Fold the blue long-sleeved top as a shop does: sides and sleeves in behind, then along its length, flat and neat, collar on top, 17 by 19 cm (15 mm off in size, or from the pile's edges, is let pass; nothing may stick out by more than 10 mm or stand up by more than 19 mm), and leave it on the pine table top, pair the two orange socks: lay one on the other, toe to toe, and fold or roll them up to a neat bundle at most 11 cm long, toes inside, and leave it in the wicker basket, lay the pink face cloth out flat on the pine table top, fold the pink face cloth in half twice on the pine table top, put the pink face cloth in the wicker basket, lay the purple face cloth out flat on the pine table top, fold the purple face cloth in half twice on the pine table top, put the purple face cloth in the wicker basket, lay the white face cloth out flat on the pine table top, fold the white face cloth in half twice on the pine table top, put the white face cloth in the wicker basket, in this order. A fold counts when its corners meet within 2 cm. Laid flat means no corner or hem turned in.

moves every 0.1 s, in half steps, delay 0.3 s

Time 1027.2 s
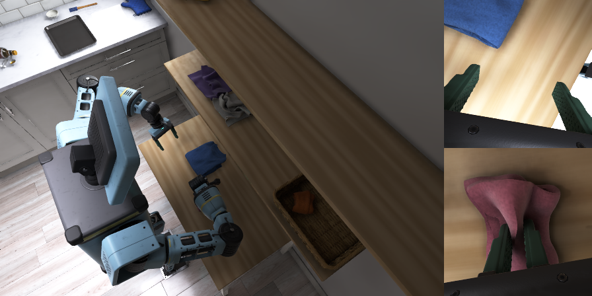C559 R470854388512599508559500419015e495776317 L423822451530591472431500427090e334755488

hold
hold
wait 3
R501480494e508482494
R501458487e513472488
R501448484e515470484
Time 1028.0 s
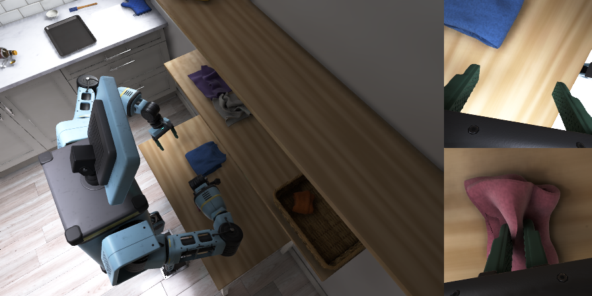C559 R470854388511599508558500419015e495776317 L423822451530591472431500427090e334754488

R499450486e514472485
R501450484
R501448482
R500450480
R501454482
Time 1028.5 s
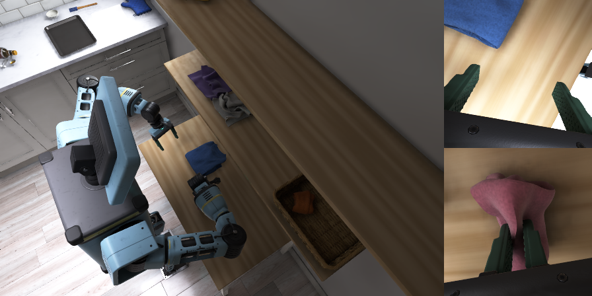C559 R470842384511599508558500419014e498770314 L423822451530591472431500427090e334755488

R501474487
R500492497
hold
hold
hold
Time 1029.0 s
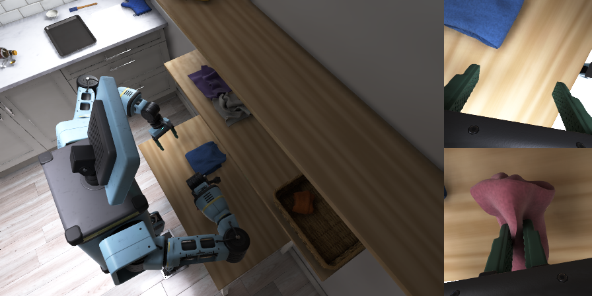C559 R470832380511599508558500419014e500764309 L423822451530591472431500427090e334754488

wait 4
R513470481502500499500
R527440463504502495500
R533430456504504495500e510450443
R531432455502504496500
R533432456502504496500
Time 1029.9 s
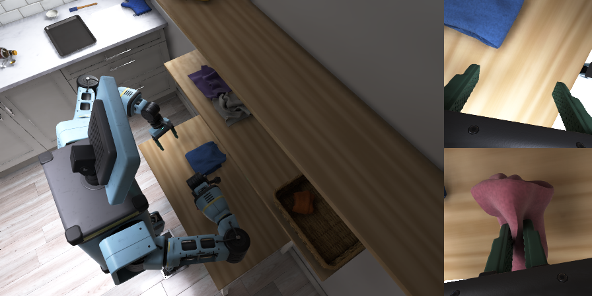C559 R471829379512599508558500419014e501763307 L423822451530591472431500427090e334755488

R533434456502504496500
R534432455504506495500
R535434457502506493500
R535436457502504493500
R535434457502504493500
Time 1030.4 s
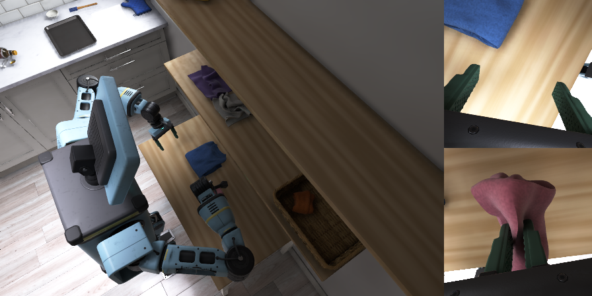C559 R480810366516598511555500417014e502751290 L423822451530591472431500427090e334754488

R535434457504504492500e480464438
R537434456506504491500
R537432456506504491500
R537432456504502492500
R537434456503502490500
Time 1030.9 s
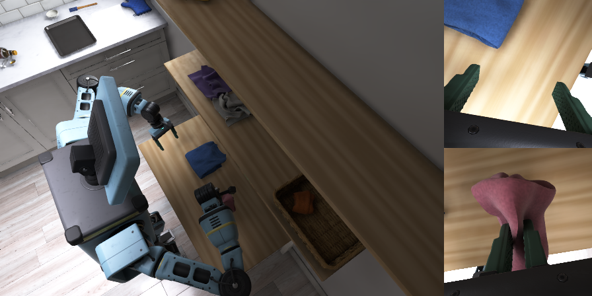C559 R490792354523596514552500415014e498741272 L423822451530591472431500427090e334754488

R537436456505504489500
R540434456506504491500
R541434455506504491500
R541438455504504492500
R541438455504504492500
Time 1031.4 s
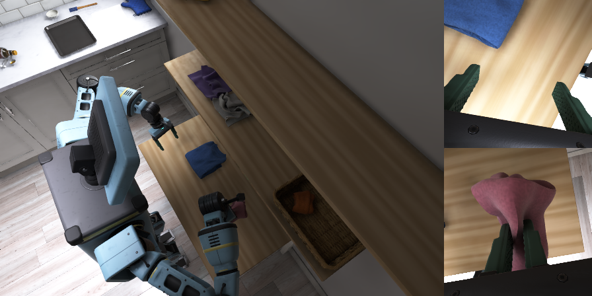C559 R500773342532593519551500414014e490736256 L423822451530591472431500427090e334754488

R543440457505502489500
R545438457505502489500
R549436455505504489500
R553434454506504488500
R557432453506502488500
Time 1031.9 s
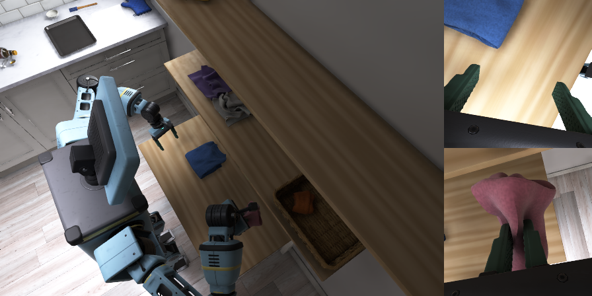C559 R511755329540589522549500413014e483735246 L423822451530591472431500427090e334754488

R561432455506502488500
R564436458505502489500
R565444463505502489500
R564456468506502488500e500492500
R564466473506504488500e501494502
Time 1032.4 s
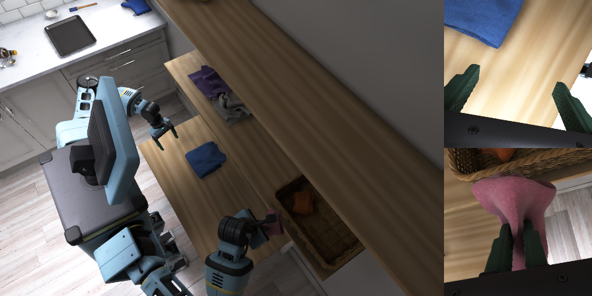C559 R526737317548583527548500412014e479734242 L423822451530591472431500427090e334754488

R567478480506504491500e505492506
R572488490502502493500e509490513
R585496498501500494500e522492526
R594502506502500496500
R595500515
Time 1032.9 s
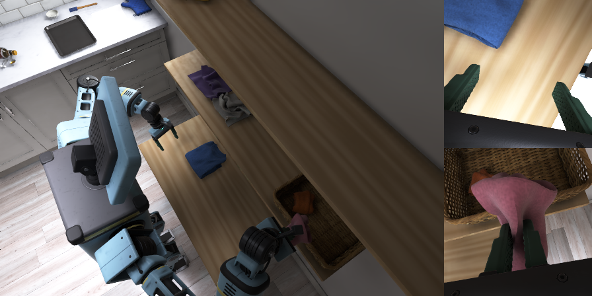C559 R544726308556577530547501412014e480732243 L423822451530591472431500427090e334755488

R591500523500502497500
R581506530498502501500
R570518535496502508500
R562542537491502514500
R554564533487502519500
